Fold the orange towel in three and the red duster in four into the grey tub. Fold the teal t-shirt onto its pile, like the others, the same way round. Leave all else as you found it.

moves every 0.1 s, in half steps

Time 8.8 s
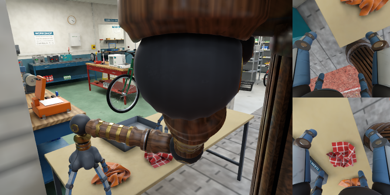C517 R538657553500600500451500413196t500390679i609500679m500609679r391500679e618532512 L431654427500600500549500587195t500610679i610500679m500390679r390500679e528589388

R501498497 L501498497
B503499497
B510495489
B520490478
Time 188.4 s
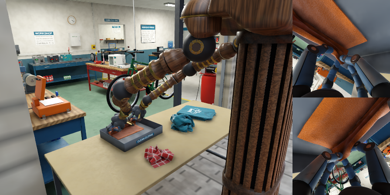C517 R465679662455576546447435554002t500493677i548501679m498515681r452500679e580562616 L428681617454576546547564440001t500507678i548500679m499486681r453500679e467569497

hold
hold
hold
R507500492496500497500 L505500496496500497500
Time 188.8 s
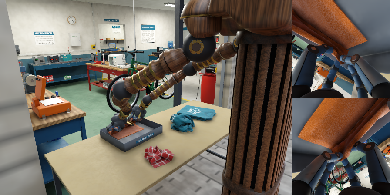C517 R465679662455576546447435554002t500493677i548501679m498515681r452500679e581562617 L428681617454576546547564440001t500507678i548500679m499486681r453500679e467569498

R512504488495500494500 L507502492495500494500
R517506485492500493500 L511504490492500493500
R519510480491500491500 L514508487489500492500
R522512480490500489500 L515510486488500490500
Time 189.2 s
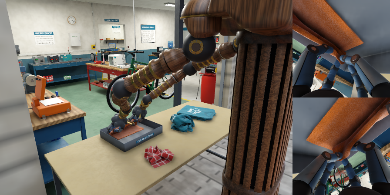C517 R468681658459581542443441558002t500493677i548501679m498515681r452500679e581561617 L430683615459581541550558436001t500507678i548500679m499486681r453500679e467567499

R521512479489500487500 L515512486490500489500
R521512479488500488500e481496489 L515512486490500489500
R519512480488500488500 L513510485488500488500
R520514481488500488500 L513510485488500488500
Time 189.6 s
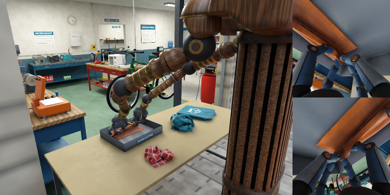C517 R472685654466587535439452562002t500493677i548500679m498515681r452500679e579559617 L433686612466587534555548432001t500507678i548500679m499486681r453500679e468566501

R522516480488500488500 L515512486488500488500e516498528
R520514481489500487500 L515512486488500488500e519500529
R515512486490500489500 L514508488488500490500
R512510488492500493500 L512508488492500493500
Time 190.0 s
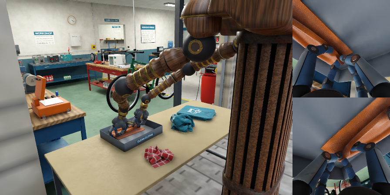C517 R476689650474593527435463566002t500493677i548500679m498514680r452500679e578561615 L436690610474593527558537428001t500507678i548500679m499486681r453500679e469566504

R511506490495500494500 L508504489495500494500
hold
R505498496499500498500 L504498498
hold
